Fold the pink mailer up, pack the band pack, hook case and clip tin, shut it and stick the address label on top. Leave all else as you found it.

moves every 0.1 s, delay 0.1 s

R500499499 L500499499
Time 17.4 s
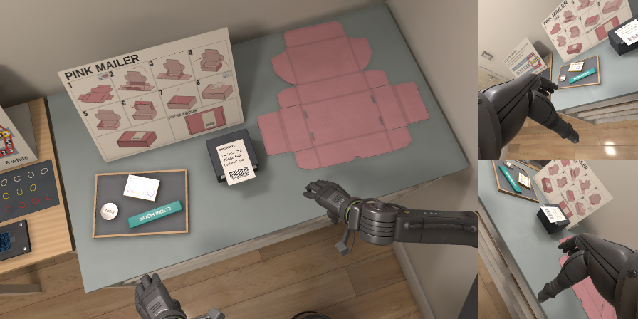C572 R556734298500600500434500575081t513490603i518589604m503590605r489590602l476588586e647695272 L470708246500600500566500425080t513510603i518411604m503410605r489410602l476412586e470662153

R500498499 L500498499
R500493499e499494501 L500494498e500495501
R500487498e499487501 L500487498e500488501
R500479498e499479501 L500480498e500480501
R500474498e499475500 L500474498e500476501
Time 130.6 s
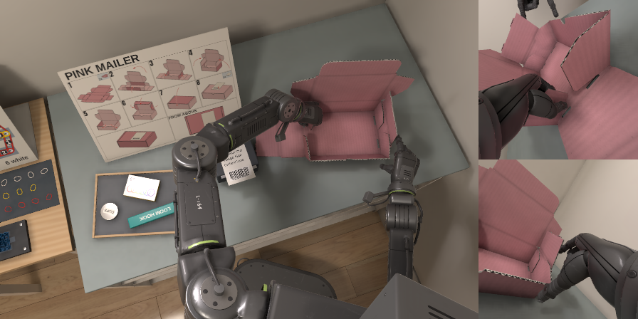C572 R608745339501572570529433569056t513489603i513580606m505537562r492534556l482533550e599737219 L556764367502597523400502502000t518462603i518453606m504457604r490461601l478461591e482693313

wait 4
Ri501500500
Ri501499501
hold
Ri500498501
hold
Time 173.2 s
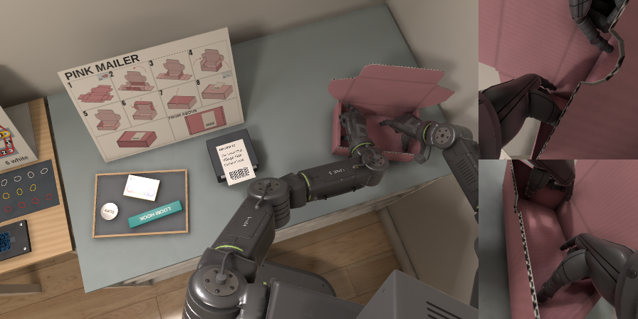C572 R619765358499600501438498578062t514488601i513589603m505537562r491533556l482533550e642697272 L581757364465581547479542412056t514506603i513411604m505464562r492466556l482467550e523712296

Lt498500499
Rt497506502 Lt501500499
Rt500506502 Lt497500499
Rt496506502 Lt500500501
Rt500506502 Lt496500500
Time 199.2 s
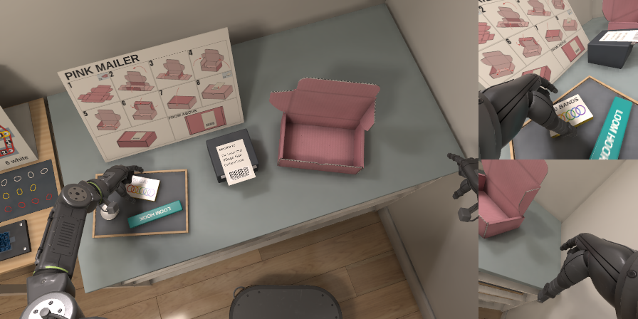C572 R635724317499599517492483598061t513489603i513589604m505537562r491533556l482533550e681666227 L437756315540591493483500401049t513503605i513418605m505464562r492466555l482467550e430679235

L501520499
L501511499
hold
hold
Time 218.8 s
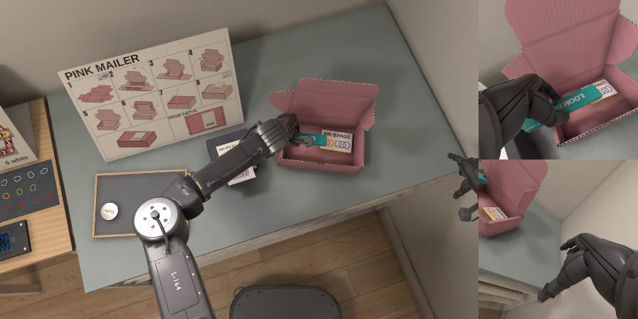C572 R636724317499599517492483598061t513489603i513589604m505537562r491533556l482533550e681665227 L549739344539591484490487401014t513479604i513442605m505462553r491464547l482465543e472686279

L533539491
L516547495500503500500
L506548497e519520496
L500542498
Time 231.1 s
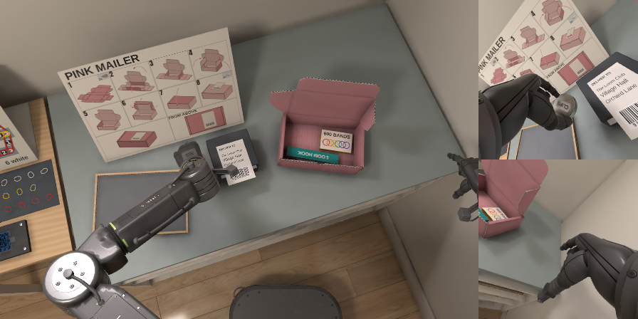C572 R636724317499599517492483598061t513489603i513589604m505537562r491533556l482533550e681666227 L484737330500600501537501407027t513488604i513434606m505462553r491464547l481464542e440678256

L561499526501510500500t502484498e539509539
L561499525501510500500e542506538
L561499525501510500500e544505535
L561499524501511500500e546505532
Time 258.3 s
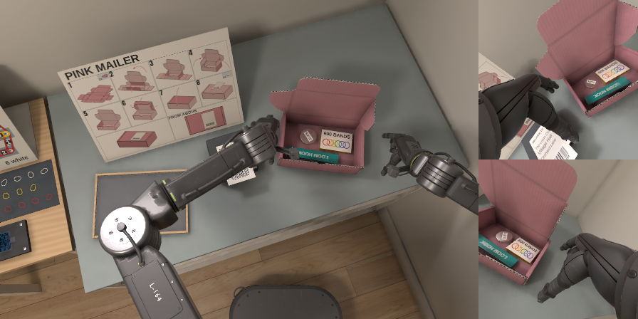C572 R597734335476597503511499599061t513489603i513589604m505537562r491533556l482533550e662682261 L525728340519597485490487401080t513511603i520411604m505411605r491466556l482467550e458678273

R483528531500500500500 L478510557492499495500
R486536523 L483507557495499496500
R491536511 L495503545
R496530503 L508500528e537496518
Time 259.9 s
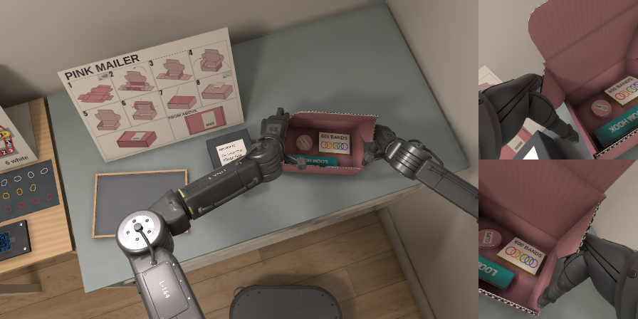C572 R592749345476597501511502599066t510485601i510590603m505537562r491533556l482533550e651690268 L537735348520595524492526404080t513511603i516409603m505411605r491466556l482467550e464690273

Rt503510504i504499501 L538508520514499506500i502504501
Rt503511504i506498502 L534509522507500507500i506504502m501500500
Rt502511504i507497502 L528511522i510506503
Rt501512504i508496502 L522511517i513509504
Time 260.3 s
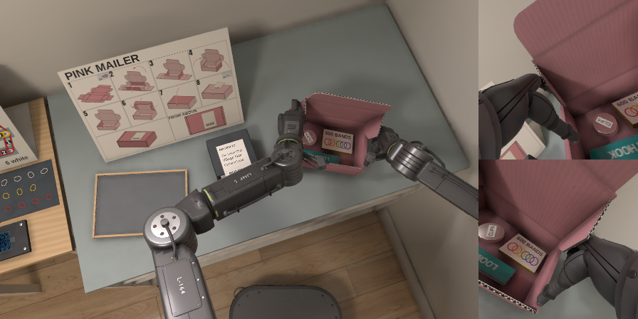C572 R594749344477597502515502599064t514487602i508591602m505537562r491533556l482533550e652690267 L545735356514591538495539408080t513511603i508403600m500407604r491466556l482467550e475694276

Ri509496502 L512509498i515513506m504504501
Rt498512504i510495503 L501505478497506501500i517516507
Rt497513504 L488503467492507498500i517519508e467494490
Ri511494503 L478500468487508497500i517522509
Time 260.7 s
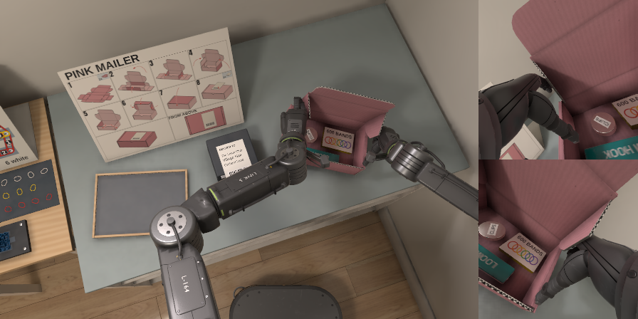C572 R594749344476597502515501599064t514486602i508590602m505537562r491533556l482533550e652690267 L544736352516592537495538408080t513511603i512402600m502408604r491466556l482467550e472695275

Rt498514504i512492503 L475498478485507497500i515523508m501502501
Rt500516504i512492503 L477498487485507497500i513522507m501501501
Ri509491503 L481499494485505498500i511518504m501500500
Rt501518505i506491503 L485499497486505498500i509515503
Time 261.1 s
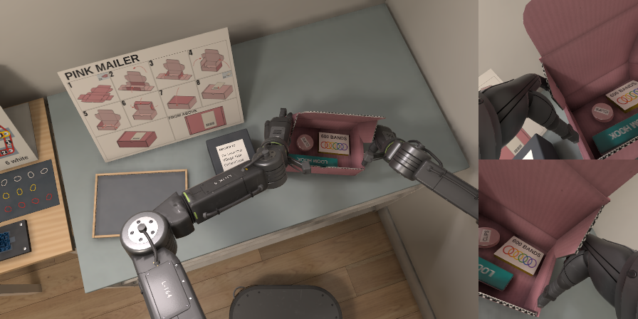C572 R591749345476597501512502599064t511485601i517587604m505537562r491533556l482533550e651690268 L534735346522595521493523403080t513511603i522415606m504410605r491466556l482467550e461689272

Rt501519505i503490503 L490500498490504499500i507511501m501500500
Rt501520505i497501500 L495499500494503500500
Rt500520505i495508498 Li500504500
Rt500521505i495509497 Li498504501
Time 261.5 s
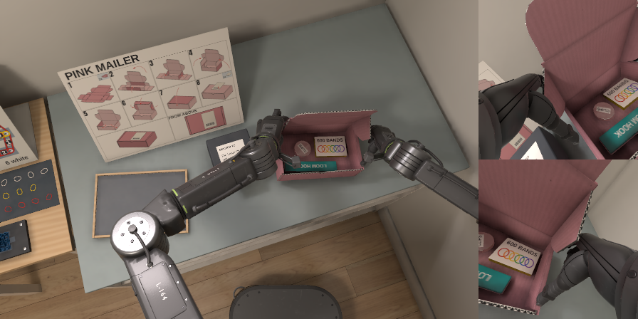C572 R591749344476597501511502599061t513486602i518583606m505537562r491533556l482533550e651690268 L532735345524596512490515402080t513511603i528421606m505410605r491466556l482467550e459686272

Ri495506498 Li497503501
Rt499522505 Li497504501
Rt497523505 Li497502501
Li497500500
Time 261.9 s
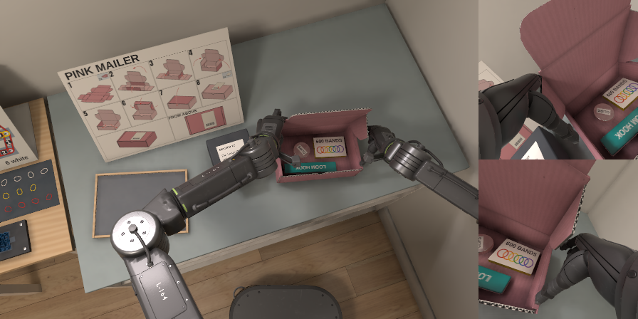C572 R591749344476597501511502599063t515487602i513589604m505537562r491533556l482533550e651690268 L532735345524596511490514402080t513511603i524424607m505410605r491466556l482467550e459686272

Rt496523505 Li497498500
R501509500503501499500t496524505 L498500501i498497499
R502509500502502499500t495524504 L493500503i499496499
R502510500501503499500t494524504 L487499503498498500500i498496499
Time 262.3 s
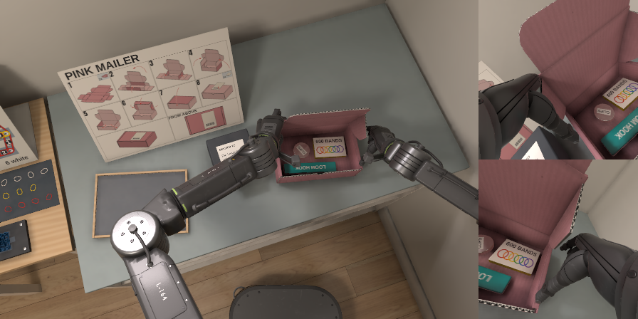C572 R591749344475597500511502599062t516488603i513589604m505537562r491533556l482533550e651690268 L531734346524596511490514402080t513511603i521421607m505410605r491466556l482467550e459686271

R503511501499504499500 L483498502493494499500
R503512501498505499500t493524503e496502502 L484496499488491499500i498494499
R504513501498505499500t493524503 L487495497486490499500i500493498
R503512500499505499500t492525504 L489495494485489499500i500494498e499488504
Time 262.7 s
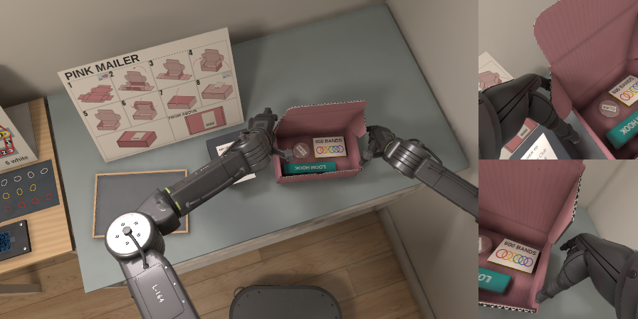C572 R591750344475597496516508598062t515488603i513589604m505537562r491533556l482533550e650690269 L526733345524597503498504400080t513511603i520415605m505410605r491466556l482467550e458683271

R503512500500504499500t492525504 L490495493484489498500
R503512500500504499500 L488496491487490499500
L486497489491494499500i500499500
R503511500t492526504 L488499490
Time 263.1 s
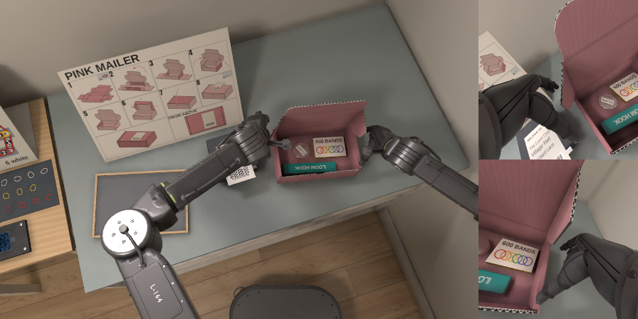C572 R592750344474596494520512597063t514487602i513589604m505537562r491533556l482533550e649690270 L521732342527596491510488401080t513511603i520411604m505410605r491466556l482467550e456680271

L493500494
hold
Rt492526504
L501500500
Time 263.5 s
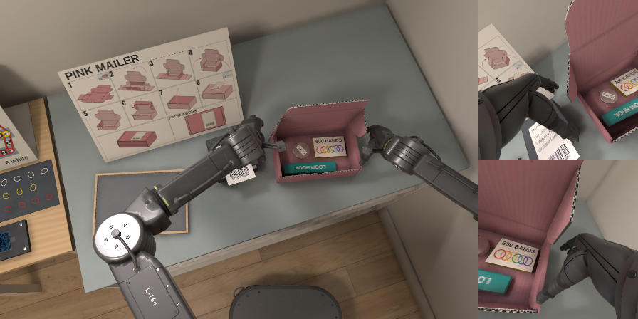C572 R592750344474596494520512597062t514488603i513589604m505537562r491533556l482533550e649690270 L519732340527596490510487401080t513511603i520411604m505410605r491466556l482467550e454680270

Rt491527504
hold
hold
Rt495525504 L504504487505499501500
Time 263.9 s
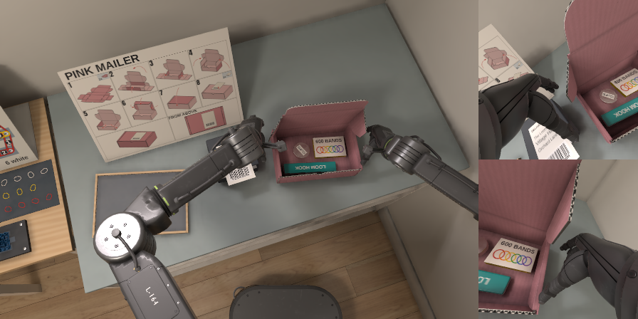C572 R592750344474596493520512597060t510489603i513589604m505537562r491533556l482533550e649690270 L519732340527596490510487401080t513511603i520411604m505410605r491466556l482467550e454680270

L508508475510499501500
Rt496524503 L512510471513499501500
Rt496523503 L516509476513500501500
Rt497523503 L519508486512501502500
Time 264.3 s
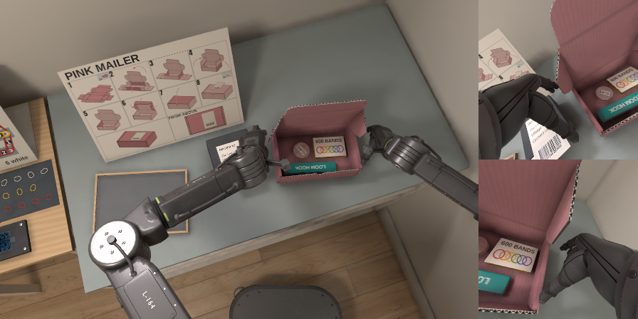C572 R592750344474596493520512597060t510490603i513589604m505537562r491533556l482533550e649690270 L523734332526597503511500401080t513511603i520411604m505410605r491466556l482467550e451684266

L521507495512502503500
Rt497522503 L520506505511505504500
L518504515510508504500e513503509
Rt497523504 L516503522508511503500i501500500
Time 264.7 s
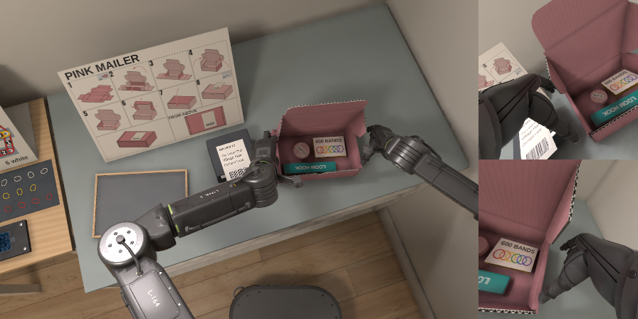C572 R592750344474596493520512597061t511489603i513589604m505537562r491533556l482533550e649690270 L529736333522596515506514401080t513511603i519411604m505410605r491466556l482467550e455688267

L516501527507513503500
Rt498522504 L516500528507513502500
L518500526507513502500i502499500
L521501520510509502500
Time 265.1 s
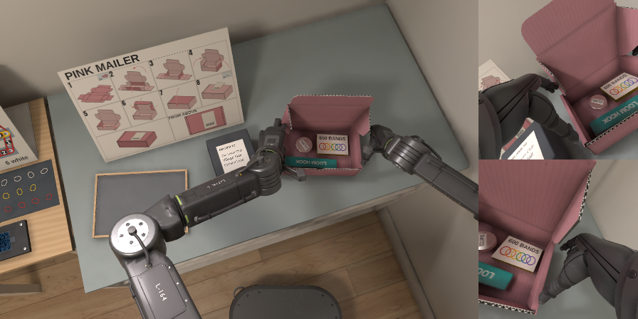C572 R592751344474596493520512597061t511489603i513589604m505537562r491533556l482533550e649689270 L534737342521596519491522403080t513511603i518411604m505410605r491466556l482467550e460687271

Rt499522504 L523501513511505502500i503500500
Rt502511502 L518500506510502502500
Rt503500500
Rt503492499 Li503500500
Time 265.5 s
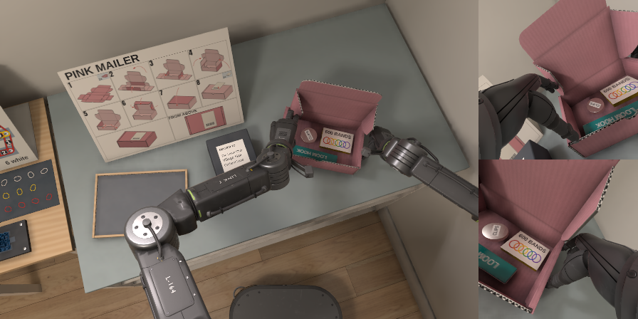C572 R593753345475597496520509597041t510509607i512589604m505537562r491533556l482533550e649691269 L540737347520594528486531406080t513511603i520411604m505410605r491466556l482467550e464690273

Rt503483497
Rt502483497i502500500 L500500499
Rt501487497
Li501499499
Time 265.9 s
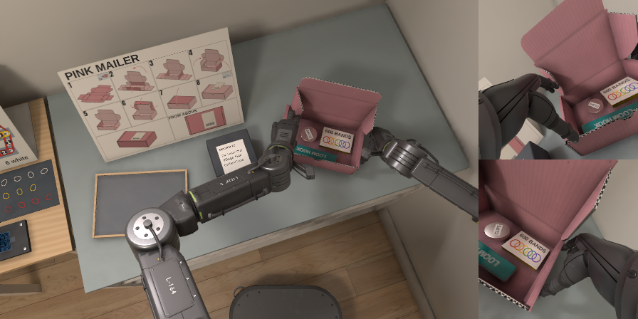C572 R593753345475597496521509597057t512492604i512588604m505537562r491533556l482533550e649691269 L540737347520594529486532406080t513511603i521411604m505410605r491466556l482467550e464690273

Ri502502500
hold
Ri502503499 Li500501500
Li500502501
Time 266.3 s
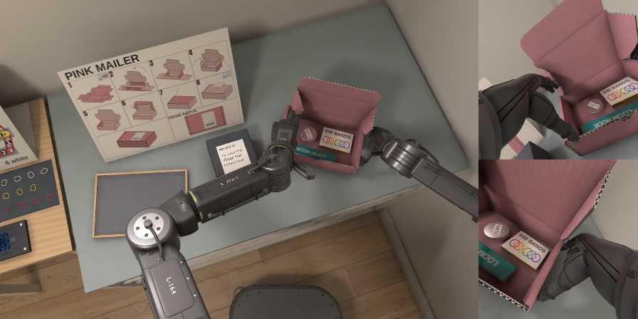C572 R593753344475597496521509597060t512490603i513589604m505537562r491533556l482533550e649691269 L540737347520594529486532406080t513511603i521411604m505410605r491466556l482467550e464690273

Li500504501
Li500505502
Li499506502
Li499498500
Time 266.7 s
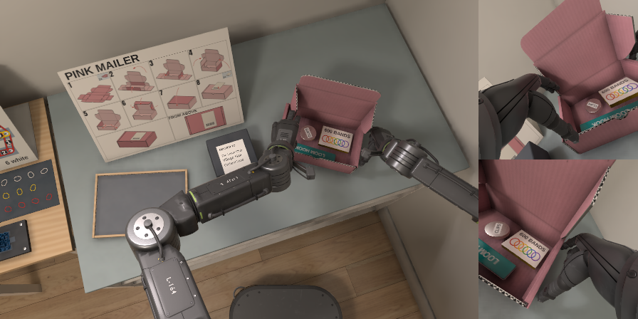C572 R592753344475597496521509597061t512490603i514590603m505537562r491533556l482533550e649691269 L540737347520594529486532406080t513511603i520416606m505411605r491466556l482467550e464690273

Li500495499
Ri500499500
Li500497499
hold
hold
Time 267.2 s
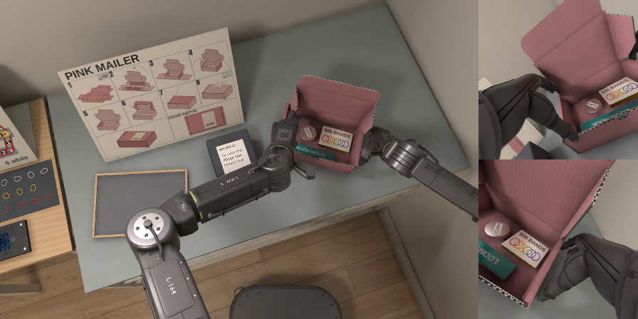C572 R592753344475597496520509597061t512490603i513589603m505537562r491533556l482533550e649691269 L540737347520594529486532406080t513511603i520412605m505410605r491466556l482467550e464690273

hold
Lm501499500
Ri499498500
Ri499496501
Ri499495501
Ri500499501
Ri500502500
Ri500503500
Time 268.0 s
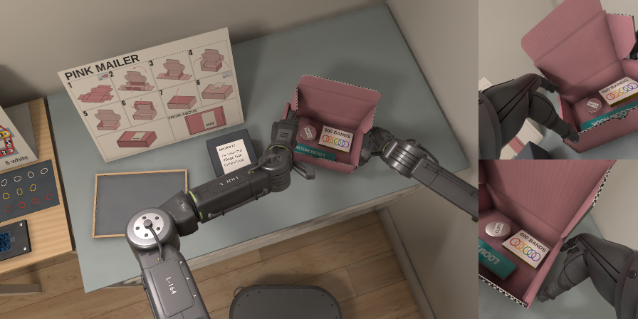C572 R592753344475597496520509598060t512490603i512588604m505537562r491533556l482533550e649691269 L540737347520594529486532406080t513511603i520412605m505410605r491466556l482467550e464690273

Lm501500499
Ri501501500
hold
R500499499i501501500 L497499498497500500500m501500500
R500497499 L491498497492502500500
R501494499 L482496498488503499500e489478503
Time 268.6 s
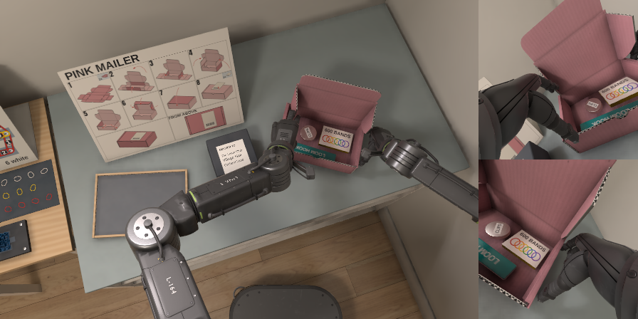C572 R593753344475597496520509597060t513490603i513589604m505537562r491533556l482533550e650691269 L540737346520594527486530406080t513511603i520412605m505410605r491466556l482467550e464689273

R501491498 L471495504485504498500m501501501
R500486498502501499500 L465494512484504498500
R498480497507504499500 L462493521484502498500
R495479497509506499500 L468492527486501497500m499500500
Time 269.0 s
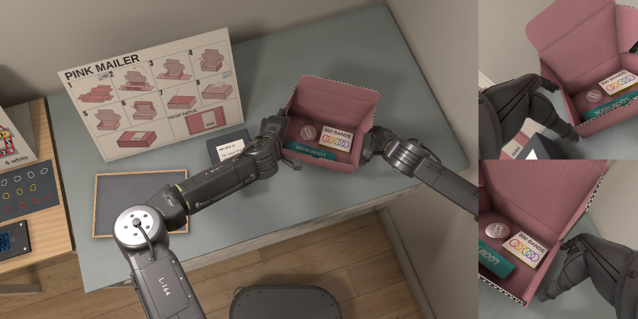C572 R593750344476597498521507597060t513490603i513589604m505537562r491533556l482533550e651690268 L531736348522597509482514403080t513511603i520412605m506411605r491466556l482467550e459680274

R492486498508505499500 L481492529488500497500
R492495500 L493494524491500498500
L500496515
R498500500
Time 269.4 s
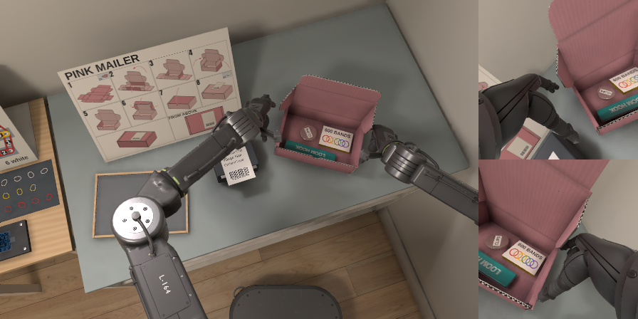C572 R591746344477597507526499596060t512490603i513589604m505537562r491533556l482533550e651690268 L524734357526597496482501402080t513511603i520412605m505410605r491466556l482467550e463676277

hold
hold
hold
hold
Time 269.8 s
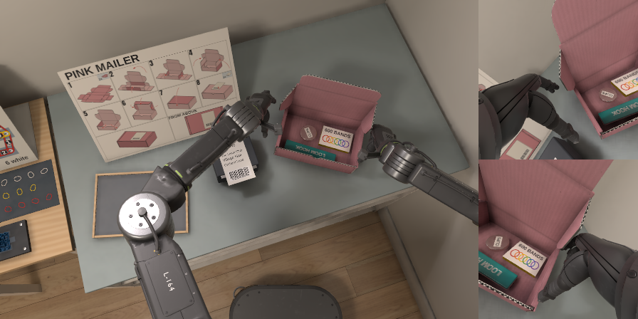C572 R590746344477597507526499596060t512490603i513589604m505537562r491533556l482533550e650690268 L524734358526597495482500402080t513511603i520412605m505410605r491466556l482467550e464676278

hold
hold
L501499498
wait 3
R498501499500499500500 L502500498501502500500
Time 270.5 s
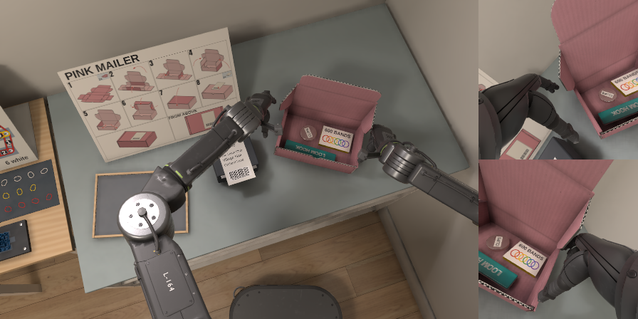C572 R590746344477597507526499596060t512490603i513589604m505537562r491533556l482533550e650690268 L525734357525597495482500402080t513511603i520412605m505410605r491466556l482467550e464676278

R496504499 L503500497501503500500
R496507499 L505500497501504500500
R498510499 L505500497502504499500
R500511499 L504500497502504499500
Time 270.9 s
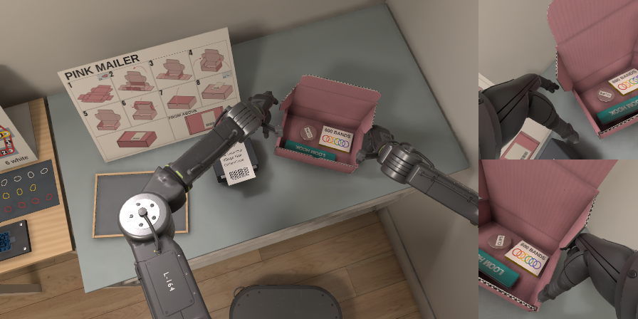C572 R589748345477597507525499597061t513490603i513589604m505537562r491533556l482533550e649691268 L526734357525597496478501402080t513511603i520412605m505410605r491466556l482467550e464676278

R500512499 L503501497
R500511498 L502500497500502500500
L501501499500501500500
Ri499499500
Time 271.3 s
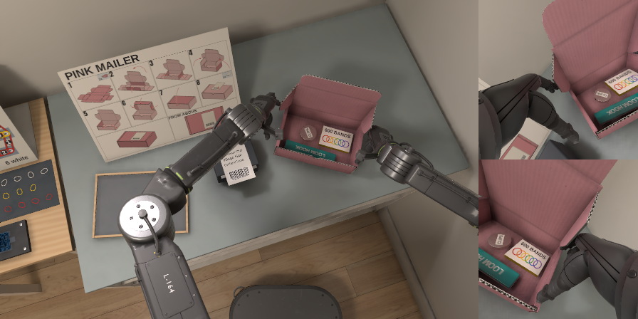C572 R589748345476597506525500597062t514488603i514590604m505537562r491533556l482533550e649692269 L527734356526597496475503403080t513511603i520412605m505410605r491466556l482467550e464677278

hold
Rt498502500
hold
Rt497503501
hold
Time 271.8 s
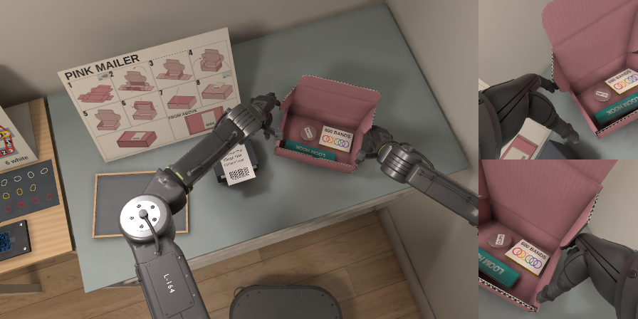C572 R589748345476597506525500597063t514488602i513590603m505537562r491533556l482533550e649692269 L527734356526597496475503403080t513511603i520412605m505410605r491466556l482467550e464677278

Rt497504501i499498501 L500499501
Rt497504500i499497501
Rt497504500
Ri499497501
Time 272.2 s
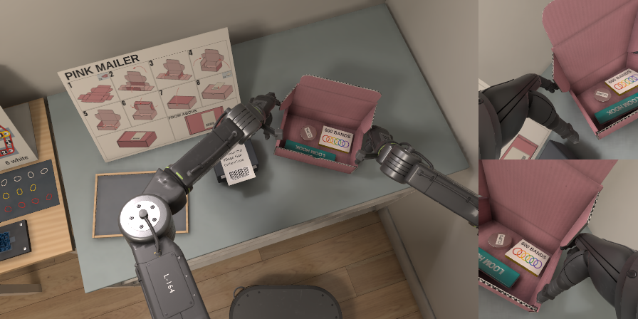C572 R589748345476597506525500597063t514488602i513590603m505537562r491533556l482533550e649692269 L527734357526597496475503403080t513511603i520412605m505410605r491466556l482467550e464677278

Rt496506501
L501500500
Rt497507502i499496501
Rt496507502
Rt496507501i499496501
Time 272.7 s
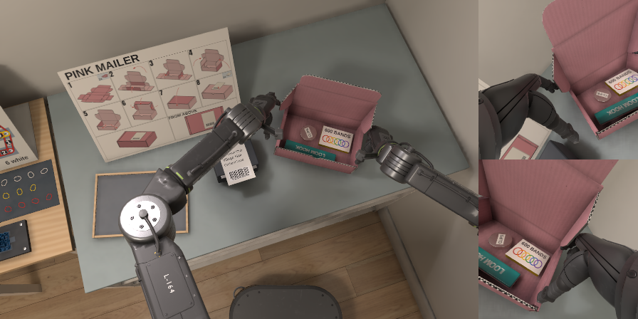C572 R589748345476597506525500597062t513488602i513590603m505537562r491533556l482533550e649692269 L527734357526597496475503403080t513511603i520412605m505410605r491466556l482467550e464677278

Ri499496501
Rt496507501
Rt496506501i499495501
Ri500494502
Ri500493502
Ri500491503
Ri500490503
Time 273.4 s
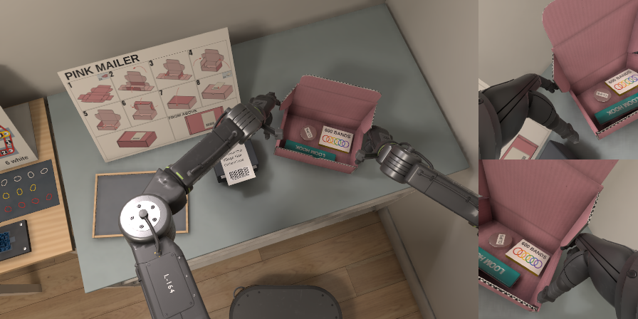C572 R589748345476597506525500597062t513488602i513589604m505537562r491533556l482533550e649692269 L527734356526597496475503403080t513511603i520412605m505410605r491466556l482467550e464677278

Ri500489503
Rt495506501i500488503
Ri500488503
R500511498i500487503
Ri500487503
hold
Ri500487503
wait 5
Rt494507500
hold
hold
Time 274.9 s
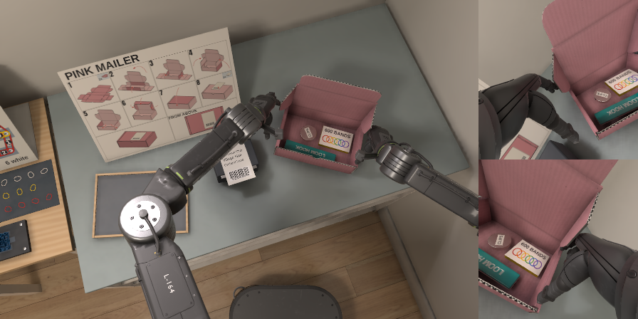C572 R589748345476597507526500597062t513488602i513589604m505537562r491533556l482533550e649692269 L527734356526597496475503403080t513511603i520412605m505410605r491466556l482467550e464677278

Rt493507501
hold
Rt494507501
Rt497507501i501487503
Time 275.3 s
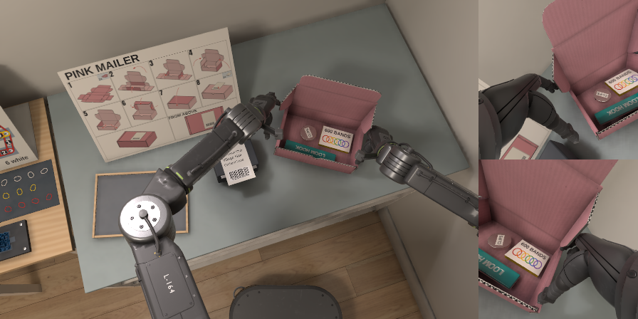C572 R589748345477597507526500597062t512487602i512588604m505537562r491533556l482533550e649692269 L527734356526597496475503403080t513511603i520412605m505410605r491466556l482467550e464677278

hold
hold
Rt497507501
Rt497506501
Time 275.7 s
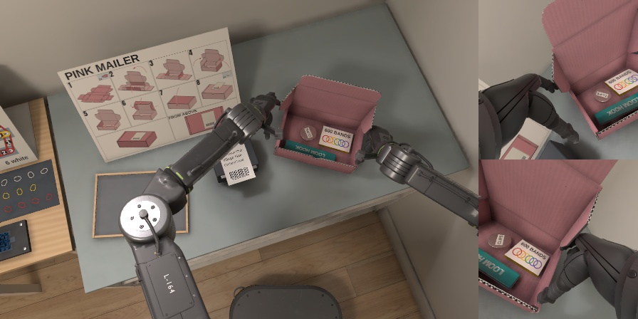C572 R589748345476597507525500597062t513487602i513588604m505537562r491533556l482533550e649692269 L527734356526597496475503403080t513511603i520412605m505410605r491466556l482467550e464677278

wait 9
Ri499487503
hold
hold
hold
hold
hold
R500512498497500500500 L503501497502500500500
R500513498495500501500 L506503494505500500500
R500513499495500501500 L512505489510500501500
L517507488513500501500
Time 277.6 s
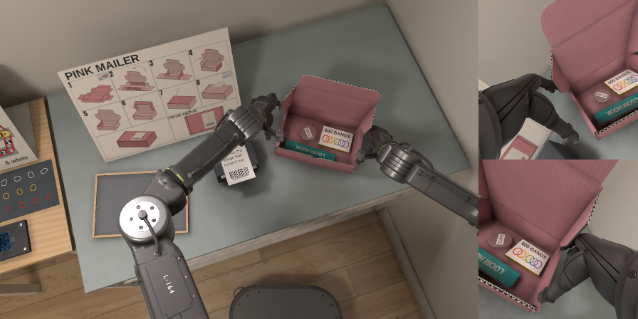C572 R589748344476597505525501597060t512490602i513589604m505537562r491533556l482533550e649692269 L528734355526597500475506403080t513511603i520412605m505410605r491466556l482467550e463678277

R501514499 L525507490516500501500
L530506494518499501500i501498499e507523496
L534505501519498501500
Rt499503500 L536504508519498501500
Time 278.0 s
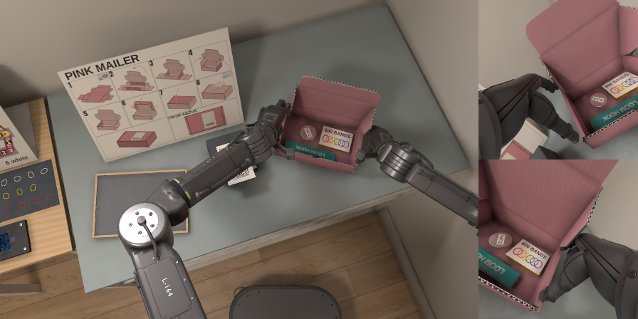C572 R589748345476597505525501597060t512490602i513589604m505537562r491533556l482533550e649692269 L536736352523595518476524406080t513511603i519413605m505410605r491466556l482467550e465685275

L534503514514498503500i502496499
L531502519508498504500i503494498
L525502522504499504500
L518502520i502495498
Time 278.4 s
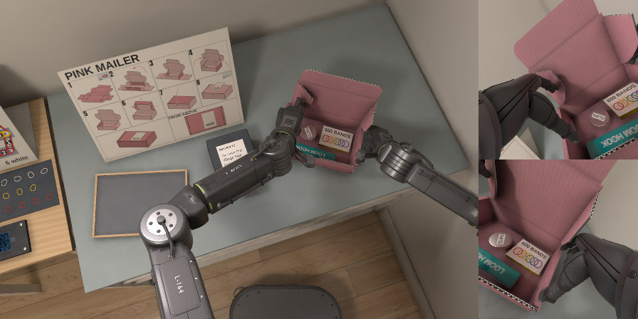C572 R589748345476597505525501597060t512490602i513589604m505537562r491533556l482533550e649692269 L546737358520592533477537410080t513511603i520412605m505410605r491466556l482467550e475691278

L503501503500500500500
L488501484498501498500i501497499e479499493
L473499474494502497500e462492489
L463498476489502496500
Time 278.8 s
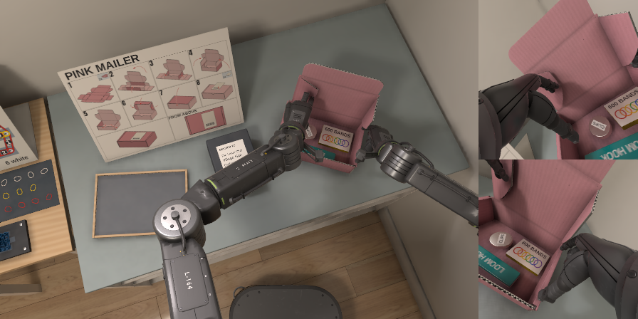C572 R589748345476597505525501597059t513491602i513589604m505537562r491533556l482533550e649692269 L547737357520592533477537410080t513511603i521410604m505410605r491466556l482467550e472690277

L464498486485502497500
L470498495485502498500i499500500
L476497502485502499500i499502501
L479497505487501499500i499503501
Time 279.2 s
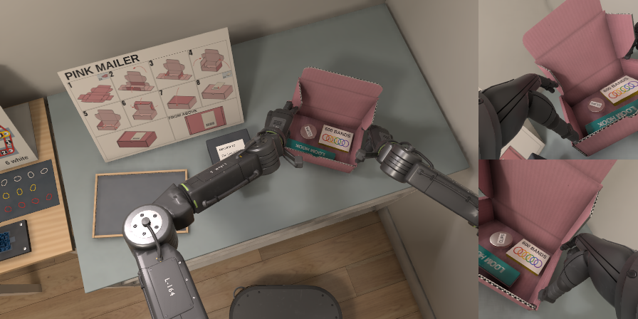C572 R589748345476597505525501597059t513491602i513589604m505537562r491533556l482533550e649692269 L536736352524595518476524406080t513511603i521408603m505410605r491466556l482467550e463683275

L486497504491501499500
L493498502495500500500
hold
hold
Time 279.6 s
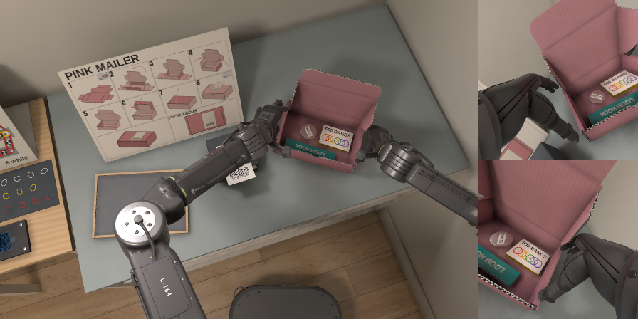C572 R589748345476597505525501597059t513491602i513589604m505537562r491533556l482533550e649692269 L531735352525596508475515404080t513511603i520411604m505410605r491466556l482467550e462679276

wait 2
Rt497503500
L501502502
hold
L501502502
